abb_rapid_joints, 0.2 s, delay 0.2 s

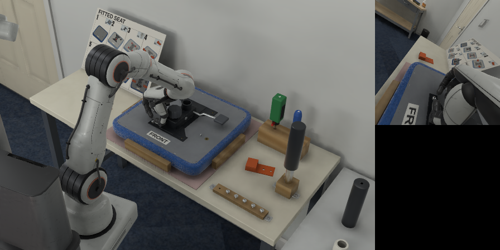R joints 14 19 113 39 59 -126, 586 27 74, 1 7 -100, 51 86 7, 6, tips 24 47 154, 25 87 156, 9 62 100, -14 58 87, -30 55 79. Torso joints 420. Base. Camera -748 -687 1298, 71 30 -64, 40 -92 0
MoveAbsJ [13.8,19.4,112.6,38.9,59.2,-125.9], vmax, fine, tool0;
g_MoveTo 6.4;
Set_thumb [24.4,46.6,154.3];
Set_index [25.0,86.9,156.3];
Set_middle [9.4,61.7,99.9];
Set_ring [-14.1,57.8,87.1];
Set_little [-30.1,55.0,79.3];
Set_torso [419.8];
Set_base [0.0,0.0,0.0];

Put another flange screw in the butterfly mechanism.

MoveAbsJ [14.0,12.7,117.9,39.1,58.1,-122.6], vmax, fine, tool0;
Set_thumb [24.5,46.1,154.3];
Set_index [24.9,86.8,156.2];
Set_middle [8.7,61.8,105.4];
Set_ring [-14.1,57.8,91.8];
Set_little [-30.0,54.7,82.8];
Set_base [-0.1,0.0,0.0];
